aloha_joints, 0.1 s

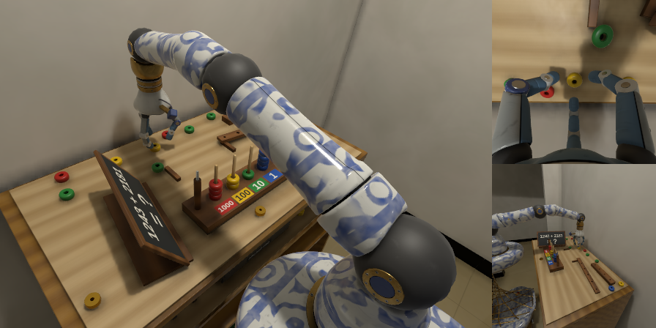R joints 1 67 -10 37 10 76 -68, 705 -50 61, 0 0 -100, 50 87 0, 52, tips 0 -34 146, 30 17 147, -29 16 147. Torso joints 499. Base. Camera 75 305 570, 49 -59 -64, -71 -70 10
[0.020, 1.173, -0.180, 0.651, 0.169, 1.329, -1.179, 0.36, 0.000, -0.034, 0.146, 0.030, 0.017, 0.147, -0.029, 0.016, 0.147, 0.499, 0.000, 0.000, 0.000]

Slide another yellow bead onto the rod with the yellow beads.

[0.033, 1.257, -0.175, 0.506, 0.173, 1.382, -1.159, 0.37, 0.000, -0.035, 0.146, 0.030, 0.017, 0.147, -0.030, 0.016, 0.147, 0.499, 0.000, 0.000, 0.000]
